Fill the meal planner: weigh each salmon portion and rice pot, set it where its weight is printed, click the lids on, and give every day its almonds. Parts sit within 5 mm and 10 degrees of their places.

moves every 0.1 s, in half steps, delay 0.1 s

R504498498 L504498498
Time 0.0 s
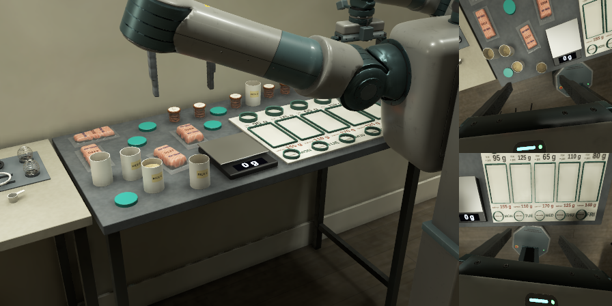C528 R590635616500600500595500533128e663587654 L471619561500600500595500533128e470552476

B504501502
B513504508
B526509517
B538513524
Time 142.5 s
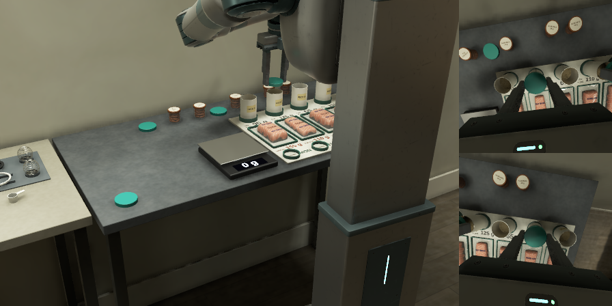C528 R585660705497600506588500548059e659559671 L538660679496600506588500547058e478594617

R502526490510500507500 L502526490509500505500
R499520494 L499520494
R498516496 L498516496
R497512499 L497512499
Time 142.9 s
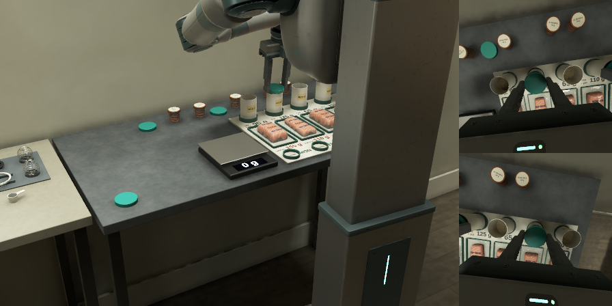C528 R585664704494599510588500548059e661561670 L539664678494599510588500547058e478596616

R496508502496500497500 L496508502499500498500
R496506502490500493500 L496506502491500495500
R498504501485500492500 L498504501485500492500
R497504499485500492500 L499504498485500492500
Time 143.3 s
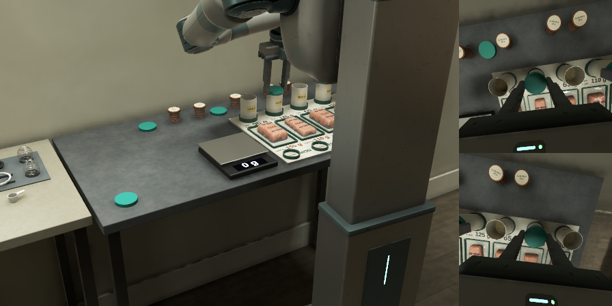C528 R585666704496600507588500548059e660562670 L538666678496600508588500547058e478597615

R498502496488500493500 L498504496488500493500
L500504496491500495500
R500498496496500497511 L500498496496500497511
hold
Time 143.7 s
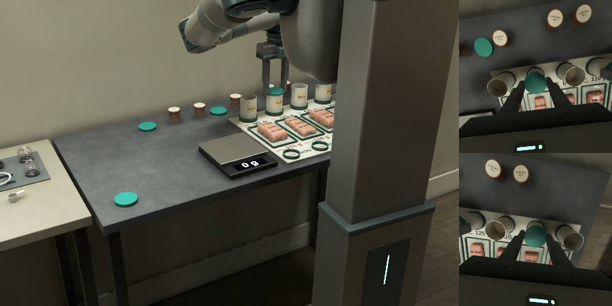C528 R585667704500600500588500548070e655562672 L538667679500600500588500547060e480597616

hold
hold
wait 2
R499496498
R498490496 L497490499
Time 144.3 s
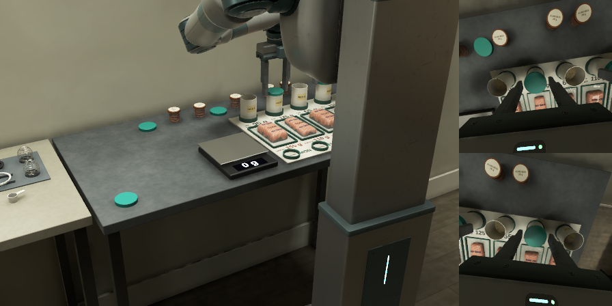C528 R585667704500600500588500548070e655562672 L538666678500600500588500547069e480597616

R498482496 L497484499
R498478496 L497478499
R501480497 L499480498
R501486497
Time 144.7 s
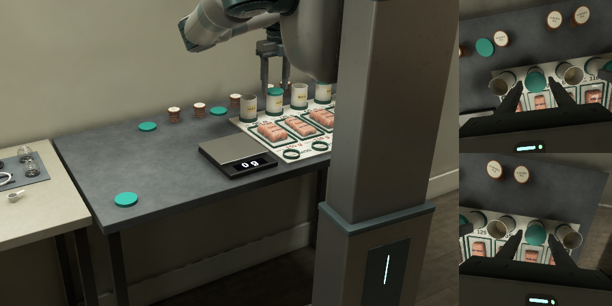C528 R585664704500600500588500548070e656561672 L538664679500600501588500547069e479596616

hold
hold
L498498496
R499498498500500500467 L498498496500500500467
hold
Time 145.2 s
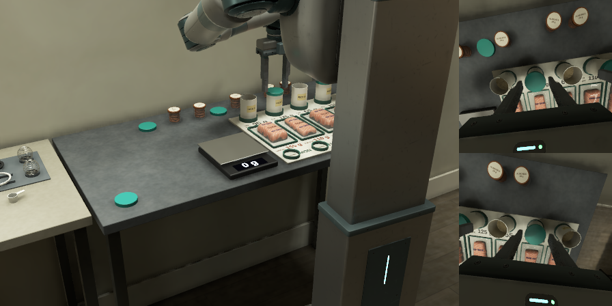C528 R585663704500600500588500548070e656561672 L538663679500600500588500547069e479595617

hold
hold
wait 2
R498502496 L498504496
R498508496 L498510496
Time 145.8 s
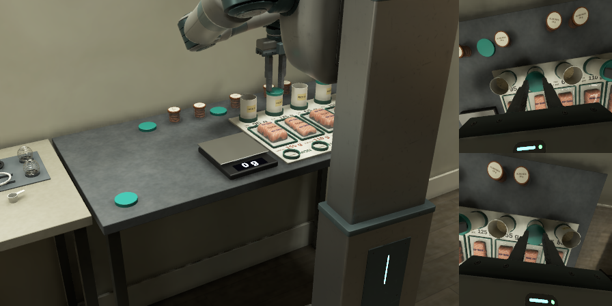C528 R585663704500600500588500548037e656561672 L538663679500600500588500547036e479595617

R500516496e486508504 L498516496
R500522496e486508504 L499520498
R500526496 L499528498
R501534497 L499536498
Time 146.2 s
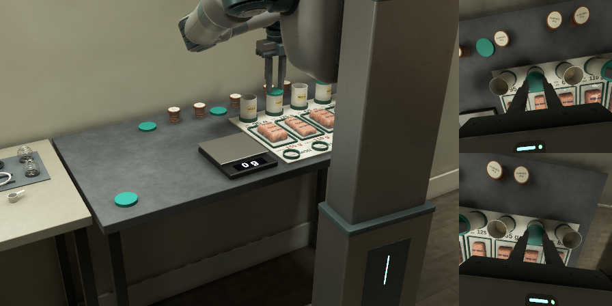C528 R585664704500600501588500548037e655561672 L538664679500600501588500547036e480596616

R501538497 L499538498
hold
hold
hold
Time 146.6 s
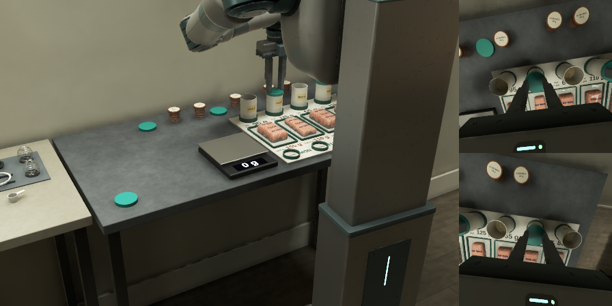C528 R585665704500600501588500548037e654561673 L538665679500600501588500547036e481596617

R500516496 L499518498
R498492496 L498498496
R491452495 L498470496e487484506
R479412492500500500507 L493444490e479474507
